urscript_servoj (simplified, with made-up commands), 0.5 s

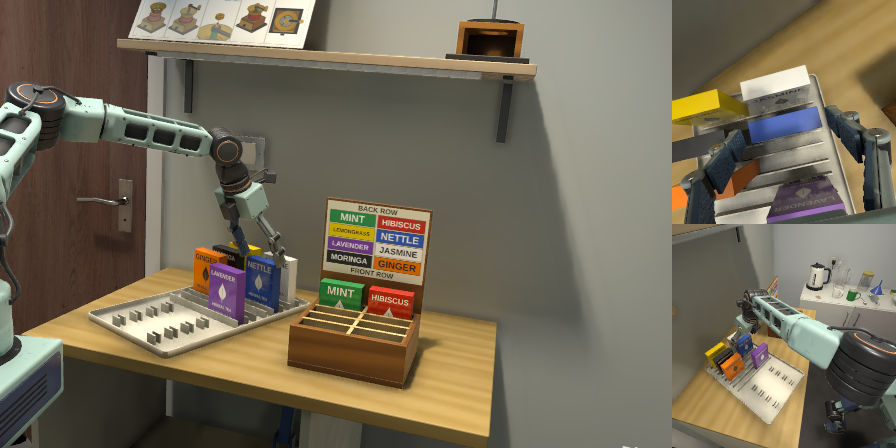R joints -17 67 -76 81 -103 -56 -27, 669 -290 136, 36 -27 -89, -59 -81 1, 102. Torso joints 374. Base. Camera -654 -468 503, 98 1 -21, 3 -100 8
servoj([-0.3004, 1.1751, -1.3197, 1.4127, -1.8039, -0.9714, -0.4729])
rq_move(66)
set_torso([0.374])
set_base([0.000, 0.000, 0.0000])

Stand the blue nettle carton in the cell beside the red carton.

servoj([-0.2917, 1.1941, -1.2970, 1.4152, -1.7837, -0.9456, -0.4852])
